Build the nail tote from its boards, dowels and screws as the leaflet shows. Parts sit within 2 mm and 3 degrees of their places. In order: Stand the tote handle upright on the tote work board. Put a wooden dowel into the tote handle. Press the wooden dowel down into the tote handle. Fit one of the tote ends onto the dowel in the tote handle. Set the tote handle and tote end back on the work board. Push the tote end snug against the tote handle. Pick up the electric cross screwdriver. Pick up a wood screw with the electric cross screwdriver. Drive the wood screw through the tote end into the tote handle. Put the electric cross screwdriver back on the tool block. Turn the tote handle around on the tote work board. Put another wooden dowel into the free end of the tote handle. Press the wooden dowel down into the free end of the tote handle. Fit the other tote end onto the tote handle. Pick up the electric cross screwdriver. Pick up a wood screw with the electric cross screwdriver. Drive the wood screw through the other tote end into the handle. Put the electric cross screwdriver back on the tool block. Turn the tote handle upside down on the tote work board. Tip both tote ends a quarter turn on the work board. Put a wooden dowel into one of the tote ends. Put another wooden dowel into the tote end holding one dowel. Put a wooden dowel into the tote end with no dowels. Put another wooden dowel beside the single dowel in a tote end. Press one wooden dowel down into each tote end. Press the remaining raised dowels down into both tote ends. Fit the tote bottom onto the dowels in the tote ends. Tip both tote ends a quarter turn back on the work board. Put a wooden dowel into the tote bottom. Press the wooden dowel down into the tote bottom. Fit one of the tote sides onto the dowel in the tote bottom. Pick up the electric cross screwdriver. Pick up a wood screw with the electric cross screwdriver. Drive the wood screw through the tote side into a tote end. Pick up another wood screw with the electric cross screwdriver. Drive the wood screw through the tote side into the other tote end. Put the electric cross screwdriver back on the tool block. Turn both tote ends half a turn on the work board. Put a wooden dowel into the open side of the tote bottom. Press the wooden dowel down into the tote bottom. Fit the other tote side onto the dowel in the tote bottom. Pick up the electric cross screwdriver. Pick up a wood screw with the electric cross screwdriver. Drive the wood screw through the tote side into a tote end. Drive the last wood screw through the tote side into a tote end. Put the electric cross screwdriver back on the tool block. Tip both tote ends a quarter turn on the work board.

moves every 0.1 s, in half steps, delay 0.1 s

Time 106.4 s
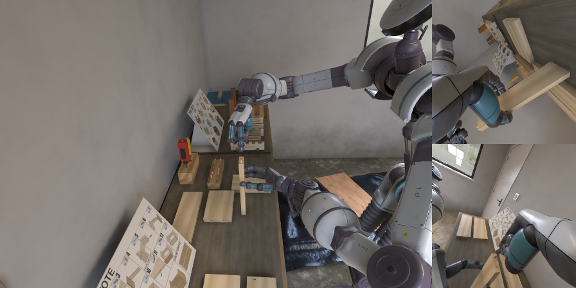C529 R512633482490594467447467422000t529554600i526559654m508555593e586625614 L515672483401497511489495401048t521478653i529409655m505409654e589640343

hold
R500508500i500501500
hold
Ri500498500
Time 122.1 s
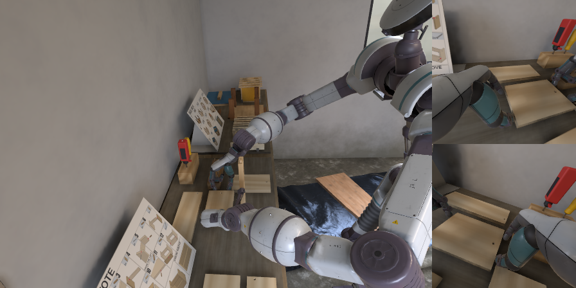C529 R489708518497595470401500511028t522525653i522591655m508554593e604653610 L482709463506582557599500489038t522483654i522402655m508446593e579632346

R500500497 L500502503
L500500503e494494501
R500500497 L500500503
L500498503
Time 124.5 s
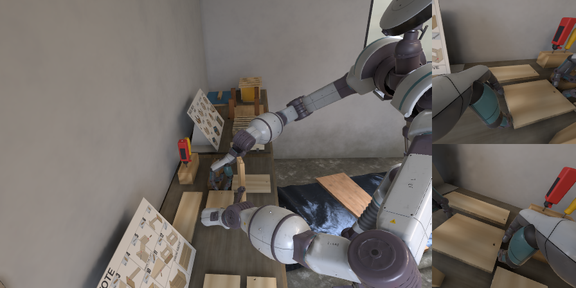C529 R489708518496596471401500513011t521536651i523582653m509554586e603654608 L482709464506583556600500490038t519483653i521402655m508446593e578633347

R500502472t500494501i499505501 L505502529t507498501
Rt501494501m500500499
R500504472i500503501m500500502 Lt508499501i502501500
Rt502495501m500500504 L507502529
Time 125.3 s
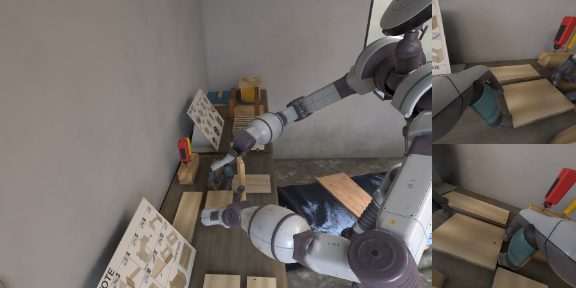C529 R488707517496596472401500514020t518530652i522587654m509554587e603655608 L482709464505583556600499491038t519481653i521400654m508446593e578633348

hold
hold
Rm500500501 Lt511501500i503503500
Li503504500
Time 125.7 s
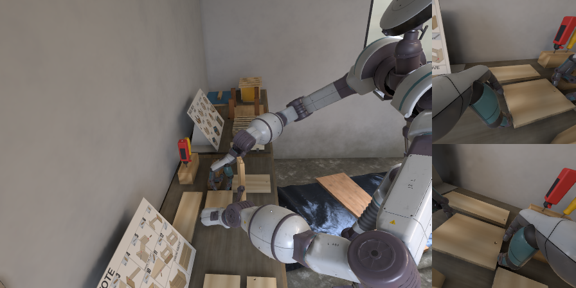C529 R488707517496596473401500514020t518530653i522587654m509554590e603655608 L482709464505583556600500491038t520482653i521401654m508446593e578634348

hold
Rm500500501 L507500529i503504501
Lt511500501
hold
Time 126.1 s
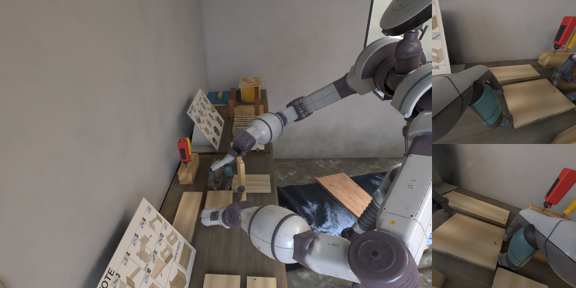C529 R488707517496596473401500514020t518530652i522587654m509554590e603655608 L482709464505583555600500491039t520483653i521401654m508446593e578634348

hold
hold
Lt512499500
Li504503501
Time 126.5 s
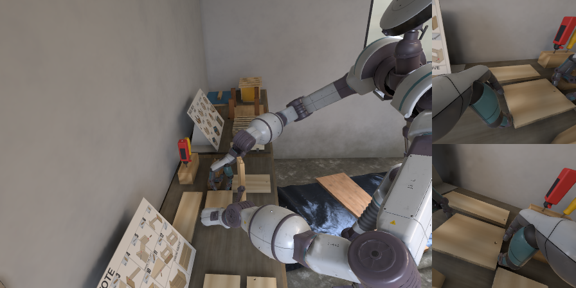C529 R488707517496596473401500514020t518530652i522588654m509554591e603655608 L482709464505583555600500491038t521483653i521402654m508446593e578634348

hold
hold
R501500473 L507496529
R501492473 L507488529t511499500
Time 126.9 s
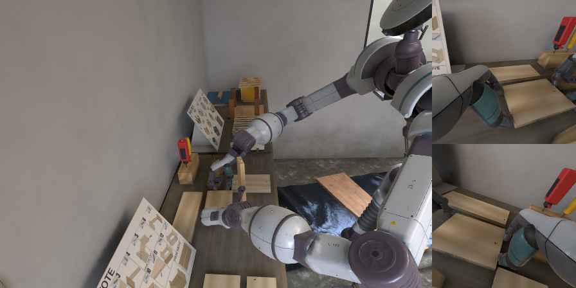C529 R488707517496596473401500514020t518530652i522588654m509554591e603655608 L482709464504583555600501491038t521483653i521402655m508446593e578634347

R501480473 L507474529i504503500
R501466473 L507464529
R503464474 L509466528
R503472474 L510474529
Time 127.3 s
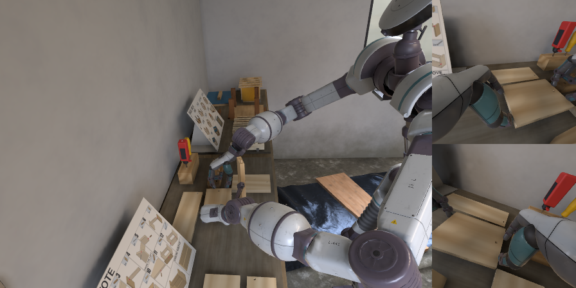C529 R488703517496596473401500514021t517530652i522590655m509554591e602654608 L482704465505583555600500491038t522483653i521401655m508446593e578632346

R503486474 Li505504500
L507492529
Lt509499500
Li505504501
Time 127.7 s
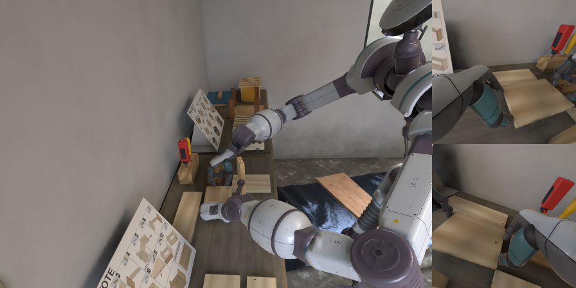C529 R488701517496596473401500514021t517530652i522590655m509554591e601652609 L482702465505583555600500491039t522483653i521401654m508446593e578631346

hold
R501494473 L509496528
R501488473 L509490528
R501478473 L507480529
R503466474 L507466529t508499501
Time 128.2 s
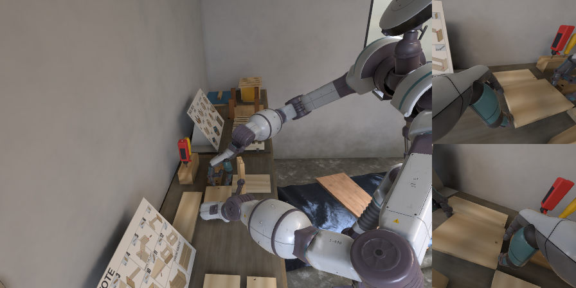C529 R488700517497596473401500514021t517530652i522590655m509554591e601652609 L482701464505583555600500492038t522482653i521401655m508446593e578631346

R503456474 L509456528
R503448474e483480505 L509450528e488478498
R500442474494492501500 L511444527506504499500e488476498
R499432473494490501500 L513434526t508499500
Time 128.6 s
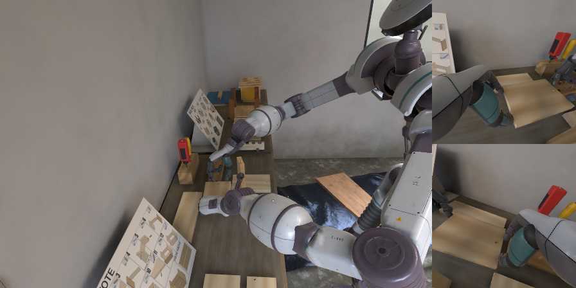C529 R488692517496596473401500514022t516530652i522591655m509554591e600650610 L482694465505583556600500492038t522482654i521401655m508446593e578627344

R499422473494488501500 L514422524506502499500i506504501
R500414472494486501500 L515416523506500499500i506505500
R497408472494486501500 L518412522504500498500
R497406472497484500500 L519408521504500498500e495468491
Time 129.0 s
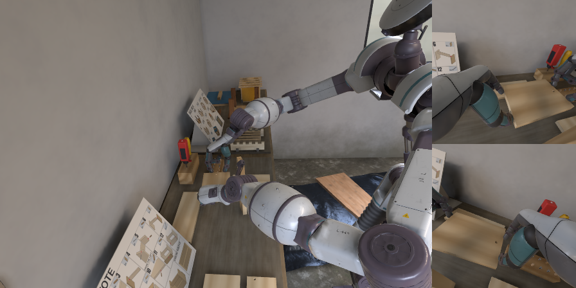C529 R488678517497596473401500511022t516530652i522591655m509554591e596643612 L483679464502583556600501495038t522482654i521401655m508446593e578622341

R497406472497484500500 L518408522506498499500e493466492
R495406471494484501500 L518410519506498499500t507499500
R497406472494486501500e468458498 L517408521506500499500i506505501
R497406472494486501500 L517408521506500499500t507499499
